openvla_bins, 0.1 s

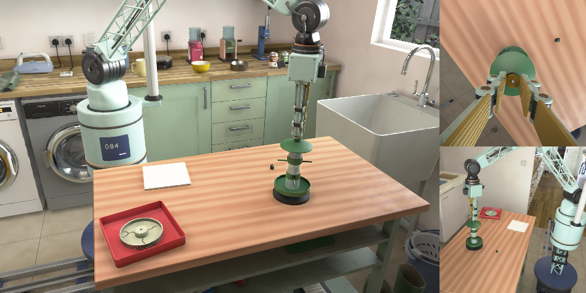R 255 -64 1136, 0 90 44, 37 -41 83, 26. Camera 703, 0 -90 -44

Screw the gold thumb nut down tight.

128 128 128 128 128 128 60
